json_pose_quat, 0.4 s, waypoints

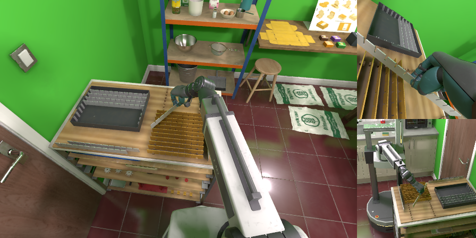R 607 300 1001, 5 10 -99, 47 88 11, 0, tips 15 41 122, 23 55 121, 6 54 122, -8 29 64, -17 31 57. Base. Head 10 53. Camera 26 185 1669, 59 11 -80, 18 -98 0
{"arm": {"position": [0.607, 0.300, 1.001], "rotation": [0.015, 0.242, 0.969, 0.053], "gripper": 0.000, "thumb": [0.015, 0.041, 0.122], "index": [0.023, 0.055, 0.121], "middle": [0.006, 0.054, 0.122], "ring": [-0.008, 0.029, 0.064], "little": [-0.017, 0.031, 0.057]}, "base": [0.000, 0.000, 0.000], "head": [0.182, 0.933]}

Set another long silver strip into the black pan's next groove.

{"arm": {"position": [0.599, 0.408, 1.002], "rotation": [0.022, 0.371, 0.928, 0.043], "thumb": [0.017, 0.055, 0.116], "index": [0.022, 0.048, 0.119], "middle": [0.006, 0.047, 0.119], "ring": [-0.009, 0.029, 0.062], "little": [-0.016, 0.031, 0.058]}}
